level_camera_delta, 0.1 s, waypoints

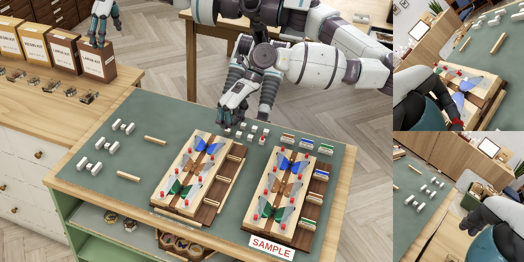R -328 755 1367, 0 100 0, -38 0 -93, 119, tips 21 -14 152, 30 130 154, 6 130 155. L 117 908 1023, 4 98 -18, 76 9 65, 0, tips 24 -45 133, 27 -70 135, 9 -55 79. Base. Camera 988, 0 67 74, 100 0 0

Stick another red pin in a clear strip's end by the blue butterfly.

R500501500500500500500t500500500i500500500 L432501498499490500501t501496499i500504498m500500500 B500500500
